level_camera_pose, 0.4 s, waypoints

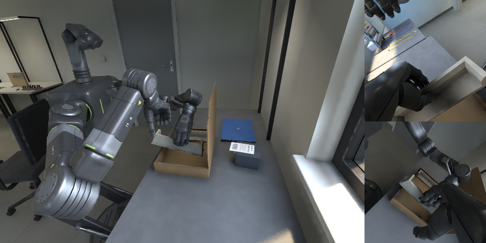R -119 306 574, 0 100 0, 16 0 99, 63, tips 15 8 125, 21 86 125, 4 86 126, -13 85 121, -28 88 109. L -53 461 708, -20 98 2, 29 4 96, 12, tips 15 -33 124, 21 -60 125, 4 -60 126, -12 -59 122, -28 -57 109. Base. Camera 611, -3 45 89, 100 7 0
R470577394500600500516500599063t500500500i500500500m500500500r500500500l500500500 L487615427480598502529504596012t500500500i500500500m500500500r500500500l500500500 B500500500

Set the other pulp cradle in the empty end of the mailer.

R470577394500600500516499599063 L493622426480598502529504596000t500489497i500505499m500505498r500501499l500499500
